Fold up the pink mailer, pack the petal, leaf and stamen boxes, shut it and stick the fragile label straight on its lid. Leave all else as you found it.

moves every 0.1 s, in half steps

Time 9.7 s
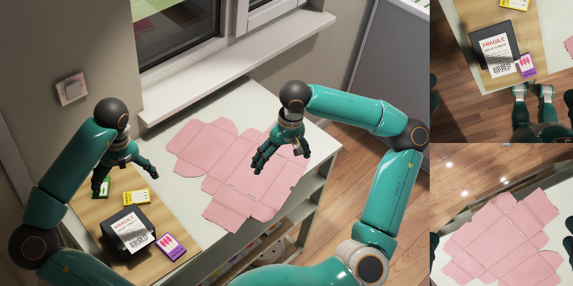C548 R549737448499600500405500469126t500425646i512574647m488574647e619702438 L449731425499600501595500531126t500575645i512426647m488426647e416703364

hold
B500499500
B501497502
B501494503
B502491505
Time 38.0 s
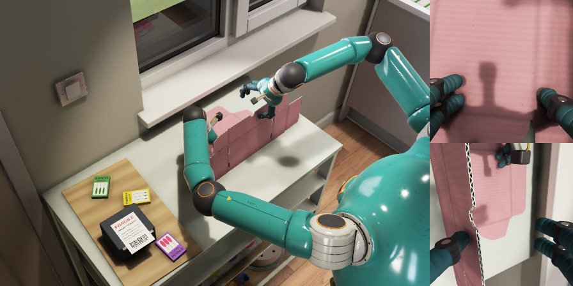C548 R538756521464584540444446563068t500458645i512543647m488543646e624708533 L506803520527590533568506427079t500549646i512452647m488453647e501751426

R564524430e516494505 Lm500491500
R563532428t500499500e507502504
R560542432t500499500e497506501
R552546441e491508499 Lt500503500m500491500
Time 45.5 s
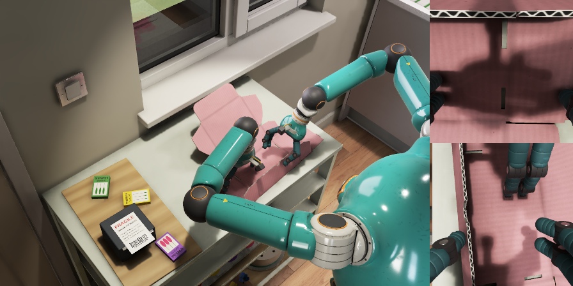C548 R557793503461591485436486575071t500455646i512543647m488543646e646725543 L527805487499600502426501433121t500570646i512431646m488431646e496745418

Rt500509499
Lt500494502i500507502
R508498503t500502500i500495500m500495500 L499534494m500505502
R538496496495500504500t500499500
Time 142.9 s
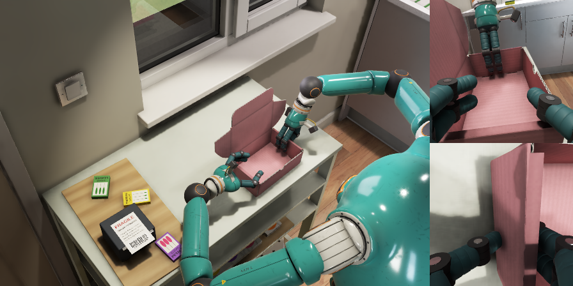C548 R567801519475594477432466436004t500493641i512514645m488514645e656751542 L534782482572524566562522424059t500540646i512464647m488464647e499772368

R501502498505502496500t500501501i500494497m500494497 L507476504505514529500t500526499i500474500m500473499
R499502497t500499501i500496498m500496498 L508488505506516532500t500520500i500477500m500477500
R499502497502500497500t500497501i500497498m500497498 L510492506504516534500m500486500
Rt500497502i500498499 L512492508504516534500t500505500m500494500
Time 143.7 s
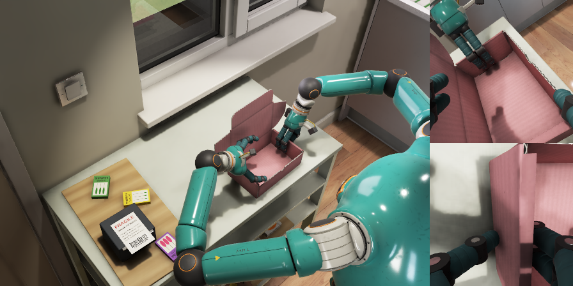C548 R567802518477595479430469435007t500490644i512514646m488514645e654750542 L539778485565556551523550416109t500564646i512438647m488437647e491757380

Rt500501501m500496499 L512494508504516534500
L513494509506516532500
Ri500497499 L515494507506516532500
L513496506503516533500
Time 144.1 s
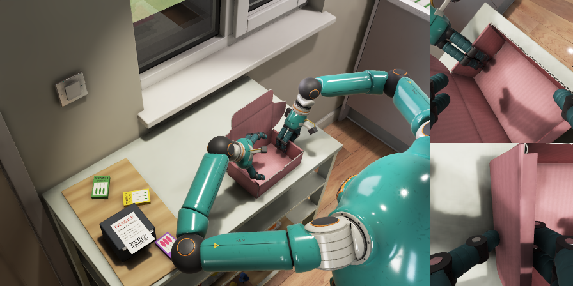C548 R567802518477595479430469435007t500490644i512514646m488514646e654750542 L542777486555570546499556417109t500564646i512438647m488437647e490752387

L513496506503516533500
L515498507506516532500
L516500508506516532500
L526504512501518532500
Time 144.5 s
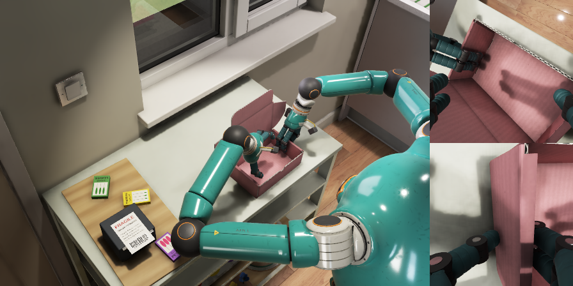C548 R567802518477595479430469435007t500490644i512514646m488514646e654750542 L545777488542580542475555420109t500564646i512438647m488437647e489747395

L536508518496522528500
L542516520495524526500
L545524522495526526500
L546526520494526527500
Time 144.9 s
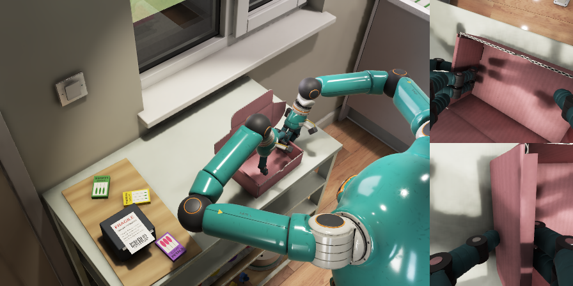C548 R567802518477595479430469435007t500490644i512514646m488514646e654750542 L554782492531590532450544426109t500564646i512438647m488437647e493745411

L546528520494524527500
L546528520495524526500
L542526520495522523500
L526516512497514515500
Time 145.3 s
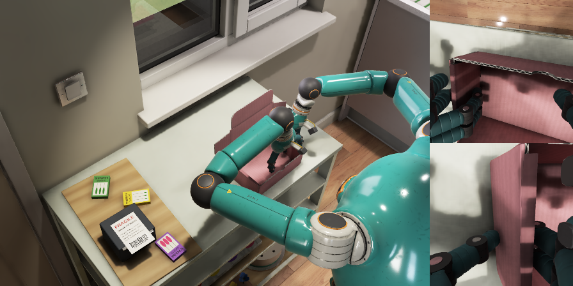C548 R567802518477595479430469435007t500490644i512514646m488514646e654750542 L564787496518595524431530434109t500564646i512438647m488437647e500744428

hold
hold
L500500500
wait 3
L502500501
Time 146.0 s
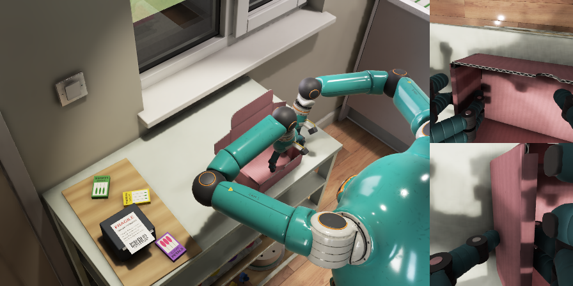C548 R567802518477595479430469435007t500490644i512514646m488514646e654750542 L564788496518595524430529435109t500564646i512438647m488437647e501744429

hold
hold
hold
L497512501499502502500
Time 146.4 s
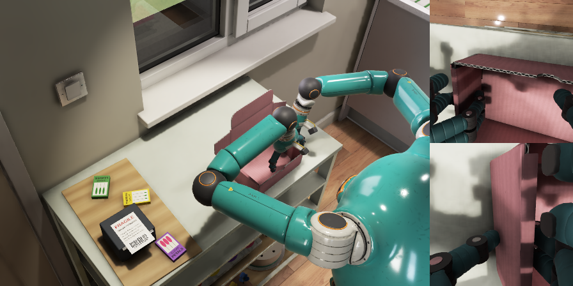C548 R567802518477595479430469435007t500490644i512514646m488514646e654750542 L564788496518595524430529435109t500564646i512438647m488437647e501744429

L493522500496502502500
L494522498
L495520497499500502500
L494518494498500503500e498500496
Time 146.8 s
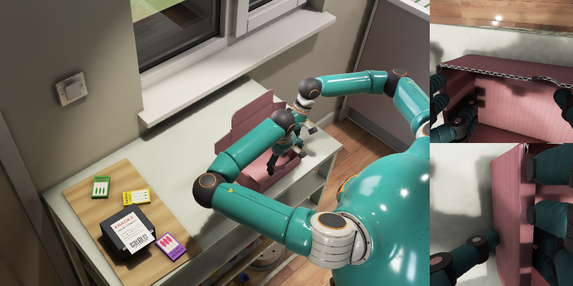C548 R567802518477595479430469435007t500490644i512514646m488514646e654750542 L563792496517596523429528435111t500564646i512435646m488436647e502746429

L491520492e498498496
L491526492495500504500
L491530492494500506500i500506502m500504501
L491534492492500509500i500509503m500508502
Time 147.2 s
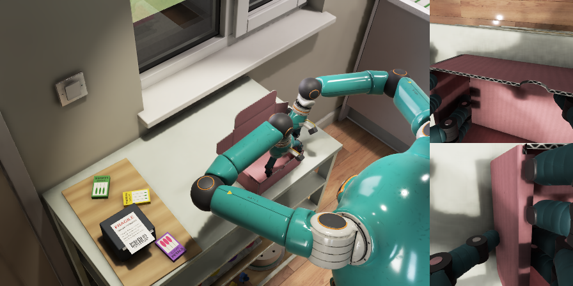C548 R567802518477595479430469435006t500490644i512514646m488514646e654750542 L562794495517596524429529436119t500564646i512427643m488428644e500746427

L493538493489500510500i500513504m500511503
L494536494i500517505m500515504
L495532492i500522506m500519505
Li500525507m500522506
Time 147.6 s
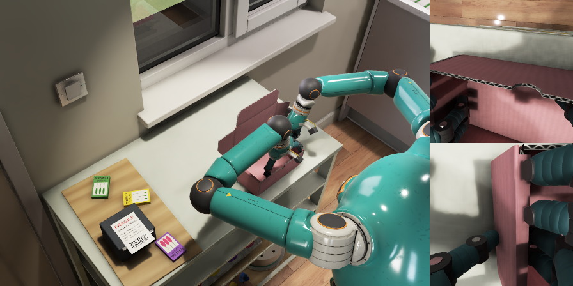C548 R568802518477595479430469435006t500490644i512514646m488513646e654750542 L561795495518595525429530436123t500565645i512424642m488425643e500747426

Li500528507m500524506
Li500530507m500526506
Li500532506m500528505
Li500533506m500528505
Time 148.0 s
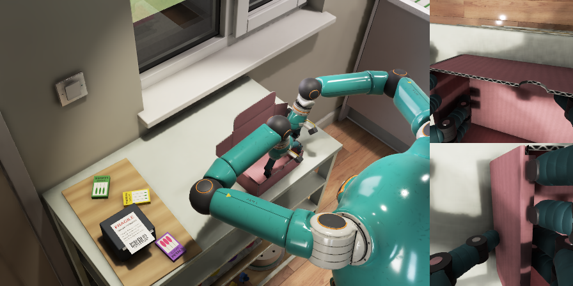C548 R567802518477595479430469435007t500490644i512514646m488514646e654750542 L561794495519595526429531437118t500565645i512429644m488430644e499747425

Li500533506m500528505
Li500534506m500528505
R499500502 Li500534505m500529504
Ri500499499m500498499 L496520495i500535505m500529504
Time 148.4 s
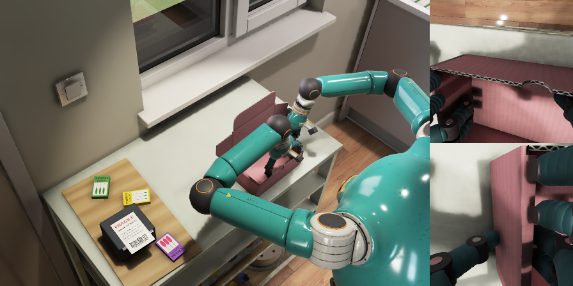C548 R567802518477595479430469435007t500490644i512514646m488514646e654750542 L562793495520595526429532437114t500564646i512432645m488433646e499747425

Rt500499500i500501500m500501500 L499496497i500536505m500529504
Rt500498500i500501500m500502500 L495472497486498515500i500534504m500527503
Rt500496500i500502500m500503500 L488452492i500528502m500502500
Rt500495500i500503500m500504500 L480444487498492499500i500496500m500483498
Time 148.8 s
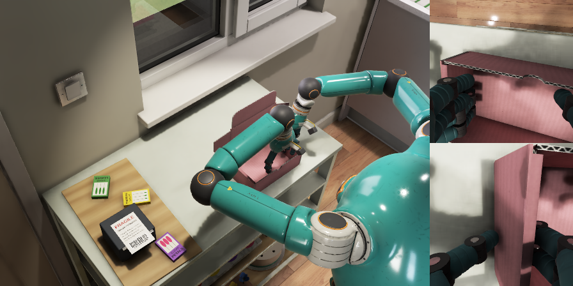C548 R567802518477595479430469435012t500488644i512517646m488516646e654750542 L560785494515597521429525434086t500565646i512465650m488457649e500741428

Rt500487501i500509500m500509500 L471458482505484484500i500477498m500479498
R499480497t500485501i500511500m500511500 L466470478508482477500i500475497m500484498
R498452496t500487501i500508500 L464474479507480474500i500483497
R500436496496502502500 L464476479507480474500
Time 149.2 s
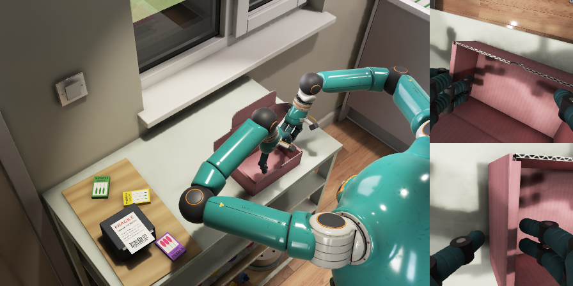C548 R567794518477595479430469436037t500473645i512527646m488527646e654748542 L553778490528591530446541427108t500564646i512440647m488438647e494741415

R503434492492506505500e510468506 L464476479509480475500i500496499
R504446493487510506500 L465474480510480473500
R504464498482516505500 L465476480510480473500
R506484499479522503500 L465484480507482471500
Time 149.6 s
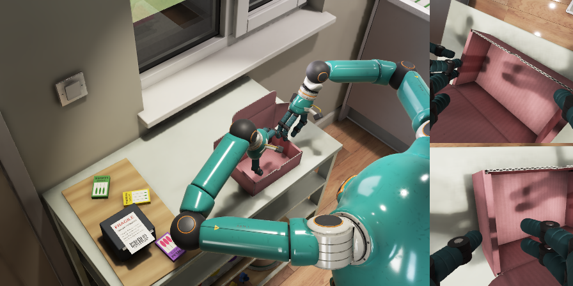C548 R568784517470591472426459447039t500471646i512528646m488528646e657743543 L545772485541581542467556424110t500564646i512437647m488437647e489743398

R504494498476526501500 L468492479503486469500
R504500498477526499500 L471496479501488469500e496506433
R502500497477526499500 L471496479501488469500e499508438
R503500495476528501500 L471494482502486468500e503514443
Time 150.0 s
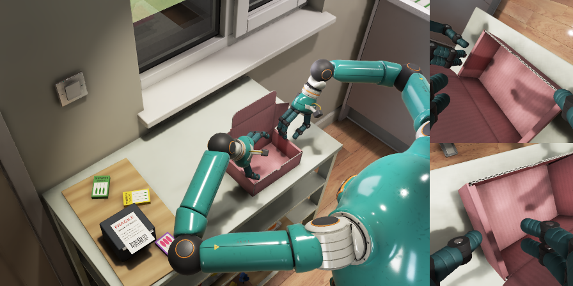C548 R568783515464585462417452471039t500471646i512528646m488528646e662745543 L539770481554569548489562423110t500564646i512437647m488437647e489745383

R504500498477528502500 L472496480502488468500
R504500498478526500500 L472494480502488468500
R502500497477526499500 L474492481502488468500
R502500497476526501500 L473492483502488468500
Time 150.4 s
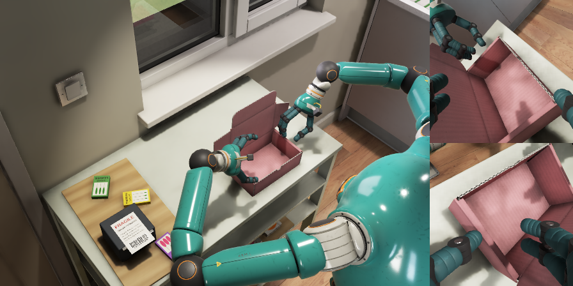C548 R569783515455578456414449498039t500471646i512528646m488528646e669747542 L533768476565553555512564424110t500564646i512437647m488437647e490749371

R502502497474524500500 L473492483502488468500
R499504497471520500500 L473490483502488468500
R498504499468516501500 L471488482501488469500
R500504500468514501500 L471486482501488469500
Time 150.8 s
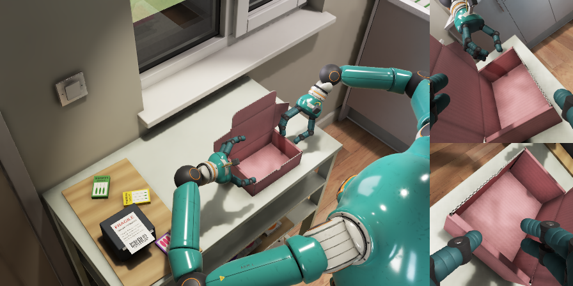C548 R569783514447567447416451522039t500471646i512528646m488528646e673751540 L527765472570536562534559427110t500564646i512437647m488437647e493753363

R500504500468512501500 L473486483502488468500
R499506497467512500500e513522491 L480492490501492477500
R499506497466514502500 L492498497501496491500
R500506500468514501500
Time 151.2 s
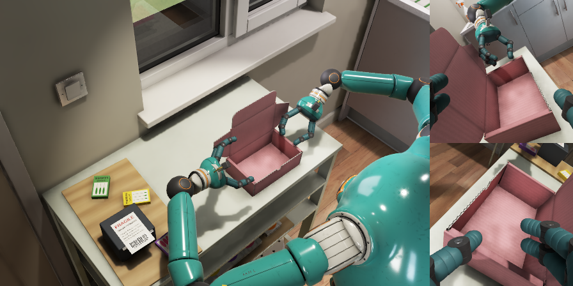C548 R569784513441552438419459542039t500471646i512528646m488528646e676756538 L523763470571526566546554430110t500564646i512437647m488437647e495756358

R498506499468512501500
R498506499467512500500
R498506499467514500500
R498506499468514501500
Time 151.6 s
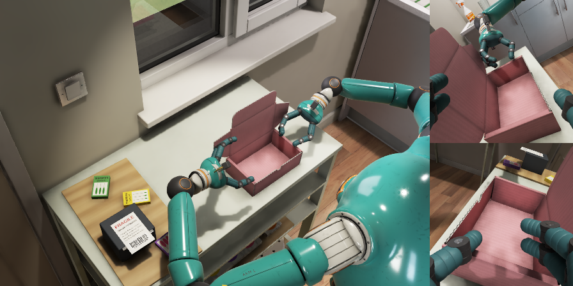C548 R568785513435536433424471559039t500471646i512528646m488528646e679763536 L523763470571526566546554430110t500564646i512437647m488437647e495756358

R499504497467512503500
R498504499466512502500
R497504501467514500500
R498504499478510500500
